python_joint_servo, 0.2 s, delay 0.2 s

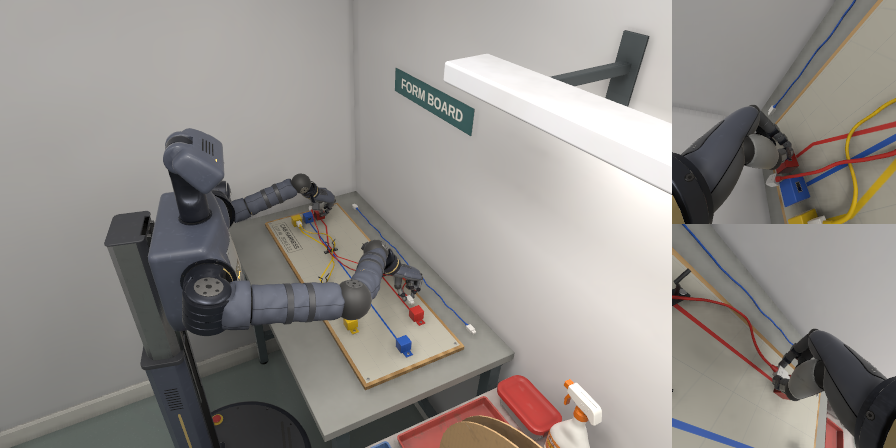R joints 78 -1 -102 66 -137 66 -117, 628 67 49, 6 -23 -97, 96 27 0, 5, tips 16 32 124, 16 60 125, 7 45 63, -10 43 55, -22 42 50. L joints -8 47 22 100 28 -69 2, 444 601 51, -8 31 -95, -97 -25 0, 0, tips 15 -40 124, 17 -52 126, 6 -43 74, -10 -40 66, -21 -39 59. Torso joints 732. Base. Camera 229 -1064 1148, 13 81 -57, 98 -18 -4
right.servo_j([1.364, -0.011, -1.774, 1.150, -2.389, 1.151, -2.050])
right.gripper.move(0.005)
right.move_thumb(0.016, 0.032, 0.124)
right.move_index(0.016, 0.060, 0.125)
right.move_middle(0.007, 0.045, 0.063)
right.move_ring(-0.010, 0.043, 0.055)
right.move_little(-0.022, 0.042, 0.050)
left.servo_j([-0.146, 0.815, 0.389, 1.738, 0.485, -1.203, 0.027])
left.gripper.move(0.000)
left.move_thumb(0.015, -0.040, 0.124)
left.move_index(0.017, -0.052, 0.126)
left.move_middle(0.006, -0.043, 0.074)
left.move_ring(-0.010, -0.040, 0.066)
left.move_little(-0.021, -0.039, 0.059)
torso.move(0.732)
base.move(0.000, 0.000, 0.000)

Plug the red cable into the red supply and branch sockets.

right.servo_j([1.364, -0.012, -1.774, 1.148, -2.388, 1.150, -2.051])
right.gripper.move(0.000)
right.move_thumb(0.016, 0.039, 0.122)
right.move_index(0.017, 0.052, 0.123)
left.servo_j([-0.057, 0.915, 0.379, 1.646, 0.642, -1.340, -0.035])
left.gripper.move(0.008)
left.move_thumb(0.015, -0.026, 0.124)
left.move_index(0.015, -0.067, 0.125)
left.move_little(-0.021, -0.039, 0.058)
